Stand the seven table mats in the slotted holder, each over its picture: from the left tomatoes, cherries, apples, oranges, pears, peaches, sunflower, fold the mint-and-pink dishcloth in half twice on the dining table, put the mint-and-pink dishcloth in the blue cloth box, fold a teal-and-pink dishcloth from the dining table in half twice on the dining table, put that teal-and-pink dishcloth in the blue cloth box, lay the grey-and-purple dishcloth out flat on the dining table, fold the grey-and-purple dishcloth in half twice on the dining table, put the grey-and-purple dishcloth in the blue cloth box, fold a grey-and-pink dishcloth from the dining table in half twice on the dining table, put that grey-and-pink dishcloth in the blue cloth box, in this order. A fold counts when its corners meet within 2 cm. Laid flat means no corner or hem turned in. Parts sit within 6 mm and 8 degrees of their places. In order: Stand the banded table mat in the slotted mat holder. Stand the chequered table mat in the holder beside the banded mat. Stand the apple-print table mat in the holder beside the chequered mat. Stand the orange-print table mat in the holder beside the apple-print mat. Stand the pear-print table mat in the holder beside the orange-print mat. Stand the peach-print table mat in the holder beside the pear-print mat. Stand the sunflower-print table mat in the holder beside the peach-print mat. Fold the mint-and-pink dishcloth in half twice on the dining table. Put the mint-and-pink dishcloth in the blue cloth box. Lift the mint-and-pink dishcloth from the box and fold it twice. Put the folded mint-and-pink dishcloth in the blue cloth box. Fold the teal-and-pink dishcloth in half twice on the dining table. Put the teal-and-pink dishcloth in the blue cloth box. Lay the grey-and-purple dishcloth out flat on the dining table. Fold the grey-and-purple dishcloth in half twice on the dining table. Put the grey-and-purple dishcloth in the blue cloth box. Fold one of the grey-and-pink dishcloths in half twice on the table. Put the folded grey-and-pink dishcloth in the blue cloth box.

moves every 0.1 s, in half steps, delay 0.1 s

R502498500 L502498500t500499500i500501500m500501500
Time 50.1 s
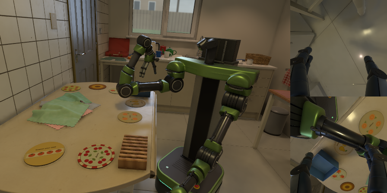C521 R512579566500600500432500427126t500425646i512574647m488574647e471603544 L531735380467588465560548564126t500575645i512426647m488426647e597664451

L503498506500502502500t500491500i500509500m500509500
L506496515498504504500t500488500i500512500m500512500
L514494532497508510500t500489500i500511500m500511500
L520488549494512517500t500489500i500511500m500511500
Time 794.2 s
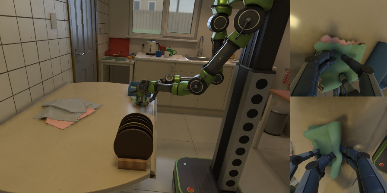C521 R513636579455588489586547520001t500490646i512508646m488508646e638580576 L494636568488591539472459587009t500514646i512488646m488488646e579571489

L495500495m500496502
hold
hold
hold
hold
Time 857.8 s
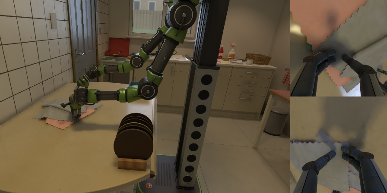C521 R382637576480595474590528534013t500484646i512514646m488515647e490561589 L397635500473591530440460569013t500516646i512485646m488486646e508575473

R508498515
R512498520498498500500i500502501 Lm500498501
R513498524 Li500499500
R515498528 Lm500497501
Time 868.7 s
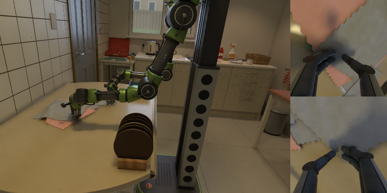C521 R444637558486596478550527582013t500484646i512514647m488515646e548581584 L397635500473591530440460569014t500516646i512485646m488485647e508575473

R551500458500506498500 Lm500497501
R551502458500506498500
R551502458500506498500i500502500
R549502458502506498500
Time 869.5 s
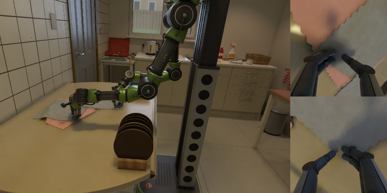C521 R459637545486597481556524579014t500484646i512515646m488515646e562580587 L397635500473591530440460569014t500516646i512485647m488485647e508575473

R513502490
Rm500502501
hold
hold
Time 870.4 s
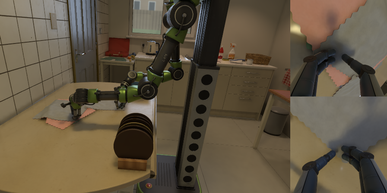C521 R463637543486597481556524579014t500484646i512515647m488515647e565579588 L397635500473591530440460569014t500516646i512485647m488485647e508575473

R552502490502488498500 Li500499500
R556502491502488498500m500503501
R556502491502488496500
R558502491504488497500 L502496500
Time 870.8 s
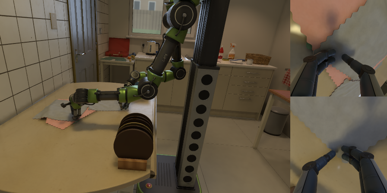C521 R472637541488598482551522583014t500484646i512515647m488515647e571578591 L397635500473591530440460569014t500516646i512485646m488485647e508575473

R557502493504486497500 L502490500
R557502493504486498500 L502482500
R555502493502486498500 L504474502i500501500
R553502492502486498500 L511464509498502498500i500501500m500499500
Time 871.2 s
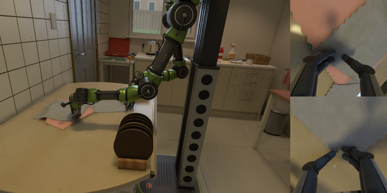C521 R481637540491598483545519587014t500484646i512515647m488515647e576576594 L397634500473591530440460569015t500516646i512484647m488483647e508576473

R547502494502488498500m500503501 L522458519495504495500m500502499
R537504496502490498500 L535454530489508493500
R525504497 L548454540485512490500
R514502500500496498500 L555454547483516488500
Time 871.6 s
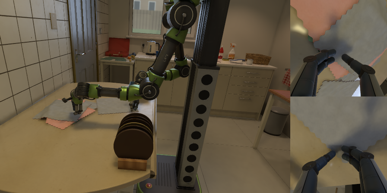C521 R488638539492598484539518590014t500484646i512515647m488515647e579575597 L401627504477593527441464573014t500516646i512485646m488484647e512577475

R508502499 L555454547484516486500
L555456547484516486500
L551460544483514488500
L542468535487512490500
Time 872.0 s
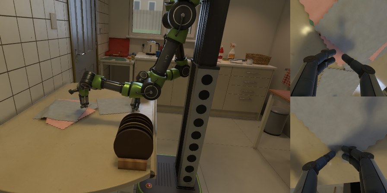C521 R489638539493598484538517591014t500484646i512515647m488515647e579575597 L411619512486597520446476581014t500516646i512485646m488485647e514577477

L531476524491508493500
L519486512
hold
hold
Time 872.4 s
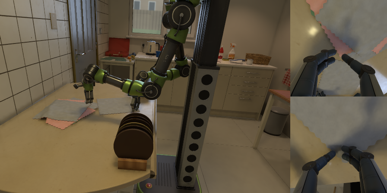C521 R489638539493598484538517591014t500484646i512515647m488515647e579575597 L416616516491598515449483584014t500516646i512485646m488485647e514577478

Rm500503501
hold
hold
hold
Ri500502501 L500498500
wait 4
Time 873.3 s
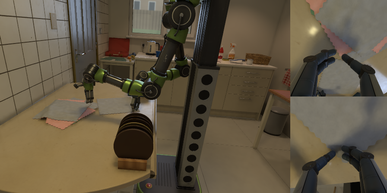C521 R489638539493598484538517591014t500484646i512515647m488515647e579575597 L416616516491598515449483584014t500516646i512485646m488485647e514577478

B491500500
B476500500
L506496499 B461500500
B454500500
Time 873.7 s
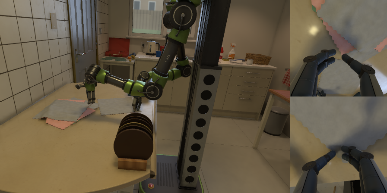C521 R496638538494599484538517591013t500484646i512514646m488515646e588575596 L423616515492599515449483584014t500516646i512485646m488485647e523577477

B456500500
Ri500503501 B468500500
Rm500502501 B485500500
hold
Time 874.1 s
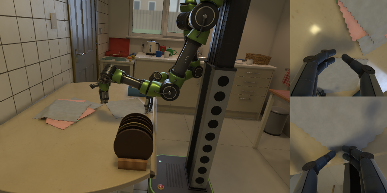C521 R513637537493598484538518591015t500484646i512516647m488517647e601575595 L440614514490598515449482584014t500516646i512485646m488485647e536577477

Ri500501500m500501501
Rm500500501
Rm500501501
hold
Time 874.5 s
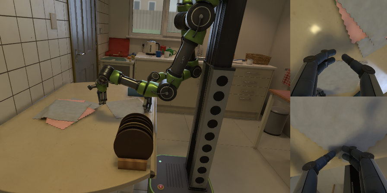C521 R510637537494599484538517591014t500484646i512515647m488515647e600575595 L437616514491598515449483584014t500516646i512485646m488485647e536577477

hold
hold
Rm500502500
hold
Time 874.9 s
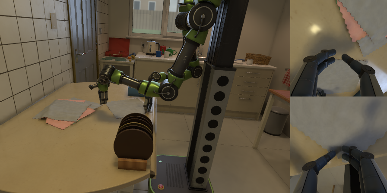C521 R511637537494599484538517591014t500484646i512515647m488515647e601575595 L438616514491598515449483584014t500516646i512485646m488485647e536577477

Ri500501500
hold
Rm500502501
R502498498i500501501
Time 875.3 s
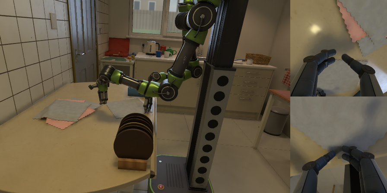C521 R511638537494599484538517591014t500484646i512515646m488515646e601575595 L438616514491598515449483584014t500516646i512485646m488485647e536577477

R500498498500502500500
R499500494500504500500
R497500490500506500500
R496500483500510500500
R494500481500512500500
